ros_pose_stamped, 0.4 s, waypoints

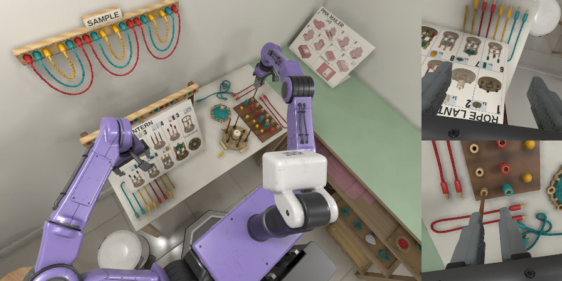R 535 -585 177, -1 1 -100, 6 100 1, 22. L 452 164 366, 0 0 -100, 0 100 0, 94. Base. Camera 121 182 1096, 30 -34 -89, -62 -78 9
right_pose: {position: {x: 0.5349, y: -0.5847, z: 0.1771}, orientation: {x: -0.029, y: -1.000, z: -0.004, w: 0.003}}
right_gripper: {position: 0.0220}
left_pose: {position: {x: 0.4520, y: 0.1641, z: 0.3657}, orientation: {x: 0.000, y: 1.000, z: 0.000, w: 0.000}}
left_gripper: {position: 0.0940}
base: {forward: 0.0000, left: 0.0000, turn_left: 0.000}

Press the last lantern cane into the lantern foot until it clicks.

right_pose: {position: {x: 0.5412, y: -0.6029, z: 0.1751}, orientation: {x: -0.030, y: -1.000, z: -0.001, w: 0.000}}
left_pose: {position: {x: 0.4516, y: 0.1650, z: 0.3658}, orientation: {x: -0.001, y: 1.000, z: 0.000, w: 0.000}}
